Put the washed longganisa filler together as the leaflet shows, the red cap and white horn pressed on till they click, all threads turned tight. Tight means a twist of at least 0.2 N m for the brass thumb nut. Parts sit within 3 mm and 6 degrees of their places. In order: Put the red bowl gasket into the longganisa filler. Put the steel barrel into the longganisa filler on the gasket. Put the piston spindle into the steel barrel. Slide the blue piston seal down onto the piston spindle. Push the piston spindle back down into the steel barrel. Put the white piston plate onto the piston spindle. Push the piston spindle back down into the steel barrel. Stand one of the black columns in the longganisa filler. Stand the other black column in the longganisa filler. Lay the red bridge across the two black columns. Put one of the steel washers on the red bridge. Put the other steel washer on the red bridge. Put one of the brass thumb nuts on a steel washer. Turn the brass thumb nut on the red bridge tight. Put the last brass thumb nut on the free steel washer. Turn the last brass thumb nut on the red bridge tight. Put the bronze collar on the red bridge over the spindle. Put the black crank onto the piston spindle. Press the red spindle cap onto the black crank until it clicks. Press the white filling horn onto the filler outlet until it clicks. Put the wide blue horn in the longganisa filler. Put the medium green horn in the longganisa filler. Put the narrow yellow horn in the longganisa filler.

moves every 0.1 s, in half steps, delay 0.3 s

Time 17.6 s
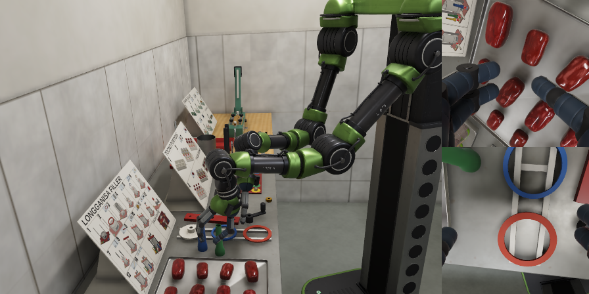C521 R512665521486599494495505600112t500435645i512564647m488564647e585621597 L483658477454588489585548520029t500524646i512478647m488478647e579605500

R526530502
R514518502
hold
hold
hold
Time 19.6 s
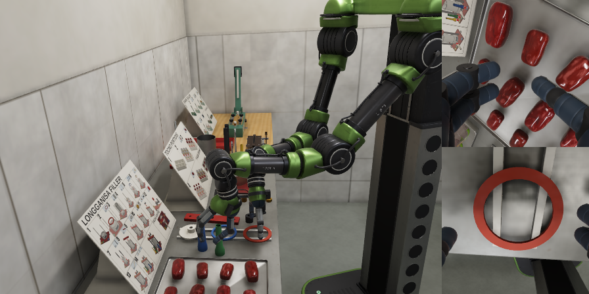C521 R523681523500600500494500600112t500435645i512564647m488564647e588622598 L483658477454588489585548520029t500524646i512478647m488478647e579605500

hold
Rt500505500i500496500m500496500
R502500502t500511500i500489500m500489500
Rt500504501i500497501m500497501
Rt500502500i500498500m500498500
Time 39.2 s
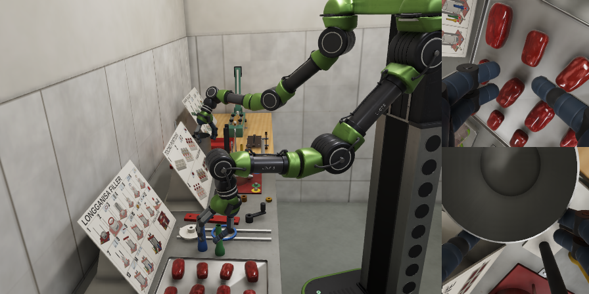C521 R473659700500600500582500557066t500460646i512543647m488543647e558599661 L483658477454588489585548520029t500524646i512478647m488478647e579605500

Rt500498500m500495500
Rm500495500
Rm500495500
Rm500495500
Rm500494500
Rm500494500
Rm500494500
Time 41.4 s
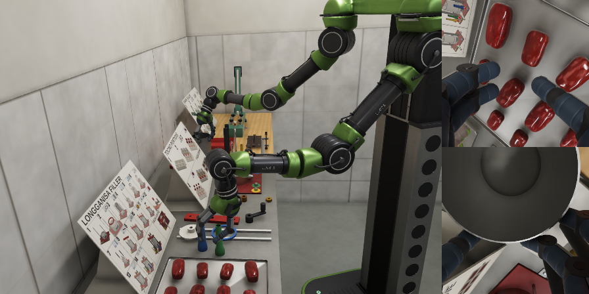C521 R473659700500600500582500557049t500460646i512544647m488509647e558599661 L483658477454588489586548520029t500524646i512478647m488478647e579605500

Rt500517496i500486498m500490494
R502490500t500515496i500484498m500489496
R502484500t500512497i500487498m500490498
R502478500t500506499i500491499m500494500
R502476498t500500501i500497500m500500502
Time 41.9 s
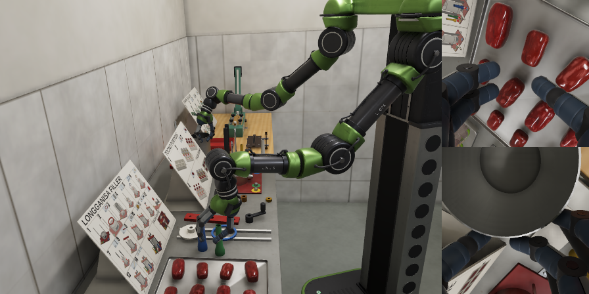C521 R473659700500600500582500557028t500473644i512536646m488499643e558599661 L483658477454588489585548520029t500524646i512478647m488478647e579605500

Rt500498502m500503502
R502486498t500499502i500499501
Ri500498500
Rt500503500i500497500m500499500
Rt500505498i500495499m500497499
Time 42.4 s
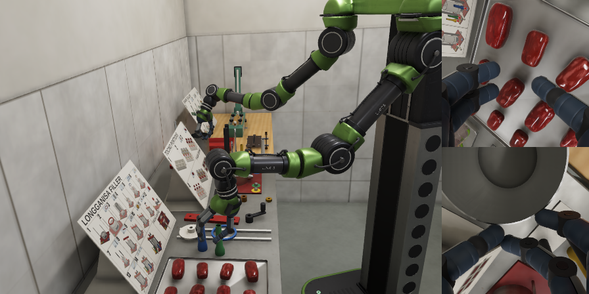C521 R473656700500600500582500557012t500481643i512526645m488493643e558599661 L483658477454588489586548520029t500524646i512478647m488478647e579605500

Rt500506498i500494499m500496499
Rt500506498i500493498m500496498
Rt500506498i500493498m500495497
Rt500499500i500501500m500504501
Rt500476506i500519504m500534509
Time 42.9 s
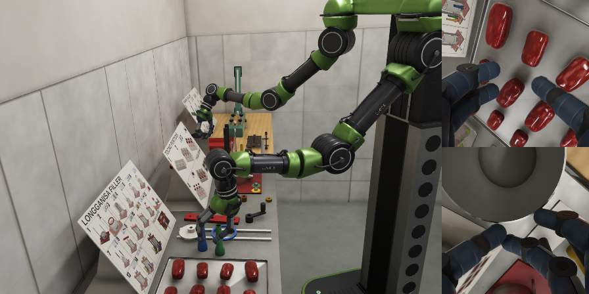C521 R473656700500600500582500557008t500484643i512524646m488493643e558599661 L483658477454588489585548520029t500524646i512478647m488478647e579605500

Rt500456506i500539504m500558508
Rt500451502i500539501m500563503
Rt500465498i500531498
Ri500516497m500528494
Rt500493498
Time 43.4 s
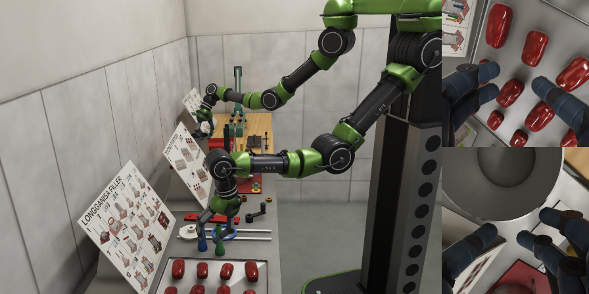C521 R472656700500600500582500557045t500466648i512537649m488518651e558599661 L483658477454588489586548520029t500524646i512478647m488478647e579605500

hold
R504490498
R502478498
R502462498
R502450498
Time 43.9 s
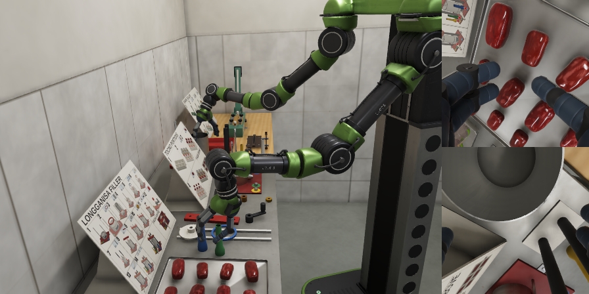C521 R472656700500600500582500557119t500431646i512567647m488567647e558599661 L483658477454588489585548520029t500524646i512478647m488478647e579605500

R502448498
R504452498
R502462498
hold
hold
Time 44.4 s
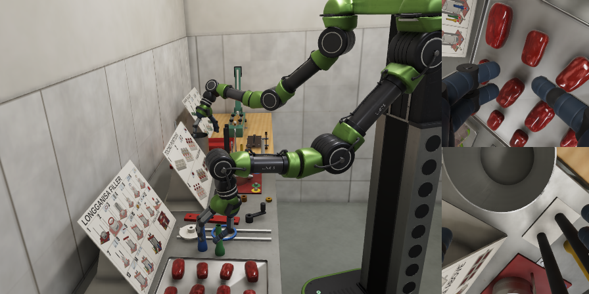C521 R472649700500600500582500557120t500431645i512568647m488567647e558599661 L483658477454588489586548520029t500524646i512478647m488478647e579605500

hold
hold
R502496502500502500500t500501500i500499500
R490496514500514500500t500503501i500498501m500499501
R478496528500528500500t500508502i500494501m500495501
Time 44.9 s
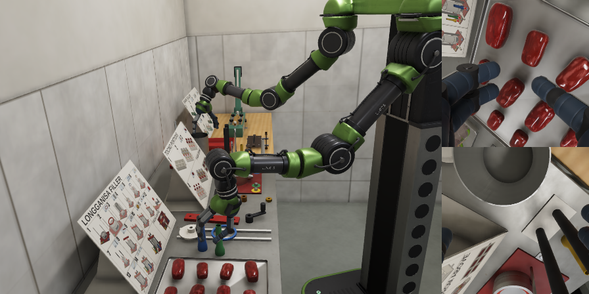C521 R472645700500600500582500557120t500431645i512568647m488567647e558599661 L483658477454588489586548520029t500524646i512478647m488478647e579605500

R463496541500542500500t500502500i500498500m500498500
R457498547500552502500t500506501i500495501m500495501
R457496547500552502500t500497499i500502499m500502499
R463496539500544502500
R476496528502530502500i500503499
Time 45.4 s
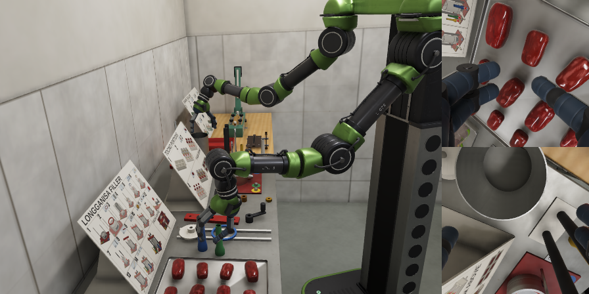C521 R467645706501600500591499541111t500436646i512564647m488564647e554594664 L483658477454588489585548520029t500524646i512478647m488478647e579605500

hold
hold
hold
hold
R502518498
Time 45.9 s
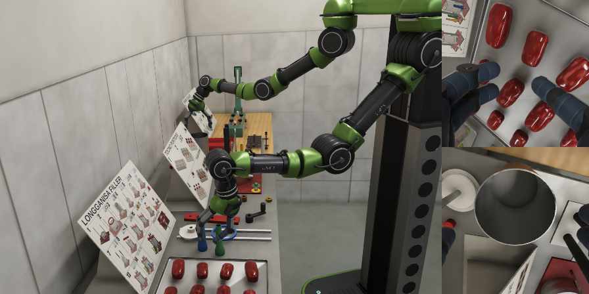C521 R462645712500600500598500521115t500433646i512565647m488566647e551588666 L483658477454588489586548520029t500524646i512478647m488478647e579605500

R502538496
R502558496
R504566496
R504562496
R504550498
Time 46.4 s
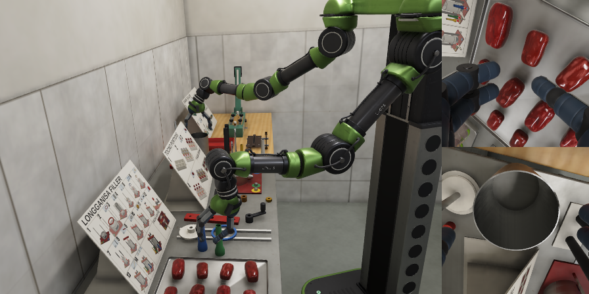C521 R462648711500600500598500521116t500433646i512566647m488566647e551588666 L483658477454588489585548520029t500524646i512478647m488478647e579605500

R504530498
hold
hold
Rt500503500i500496500m500496500
Rt500504500i500495500m500495500
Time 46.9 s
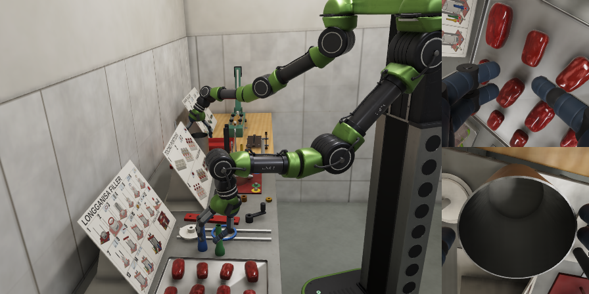C521 R462659711500600500598500521116t500433646i512566647m488566647e550586667 L483658477454588489585548520029t500524646i512478647m488478647e579605500

Rt500504500i500495500m500495500
Rt500504500i500495500m500495500
Rt500504500i500495500m500495500
Rt500504500i500495500m500495500
Rt500504500i500495500m500495500
Rt500504500i500500501m500495500
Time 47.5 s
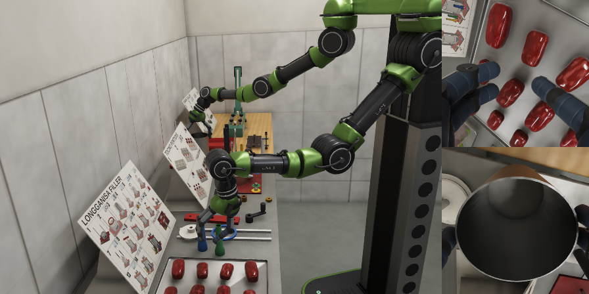C521 R462660711500600500598500521104t500438646i512559647m488560647e550586667 L483658477454588489586548520029t500524646i512478647m488478647e579605500

Rt500504500i500501500m500501500
Rt500505501i500494501m500496501
Rt500511501i500488501m500490501
Rt500517501i500484501m500483501
hold
R504490498t500517500i500485500
R502482498
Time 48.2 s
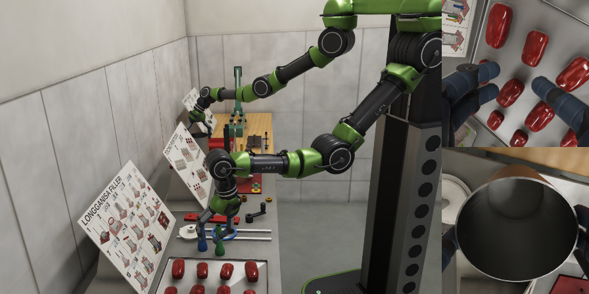C521 R462660711500600500598500521095t500444646i512556647m488556647e550586667 L483658477454588489585548520029t500524646i512478647m488478647e579605499

R502476498
R502470498
hold
hold
R504486498
hold
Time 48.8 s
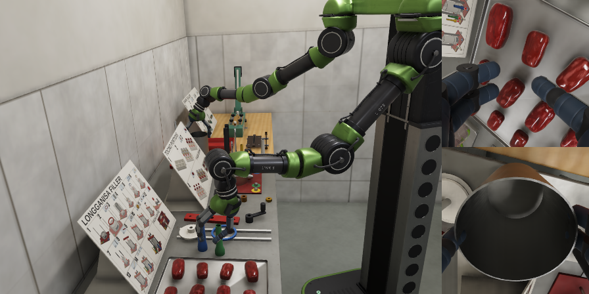C521 R462658711500600500598500521095t500444646i512556647m488555647e550587667 L483658477454588489586548520029t500524646i512478647m488478647e579605499

hold
hold
hold
R504492496
R506480494
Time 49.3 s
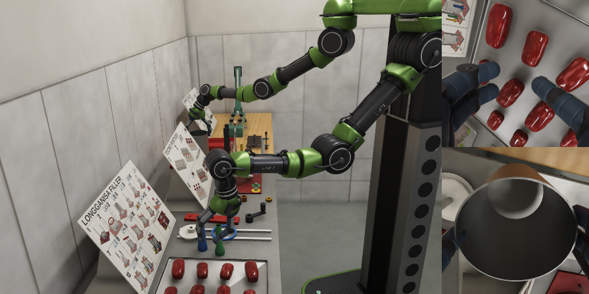C521 R462656711500600500598500521095t500444646i512556647m488555647e550587666 L483658477454588489586548520029t500524646i512478647m488478647e579605499

R508460492
R514428482
R523398466
R535376445
R545370423
R555378403
